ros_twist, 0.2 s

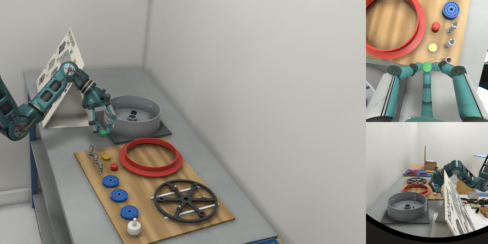R 493 60 81, 13 -46 -88, -96 17 -24, 17, tips 0 -19 152, 16 9 152, -10 6 149. Base. Camera 108 -1301 945, 40 78 -49, 91 -39 13

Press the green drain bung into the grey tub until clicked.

twist: {linear: {x: 0.005, y: -0.002, z: -0.018}, angular: {x: -0.09, y: -0.03, z: 0.03}}
gripper: {position: 0.002}
thumb: {thumb_x: 0.000, thumb_y: 0.000, thumb_z: 0.000}
index: {index_x: 0.000, index_y: 0.000, index_z: 0.000}
middle: {middle_x: 0.000, middle_y: 0.000, middle_z: 0.000}
cmd_vel: {linear: {x: 0.000, y: 0.000}, angular: {z: 0.00}}
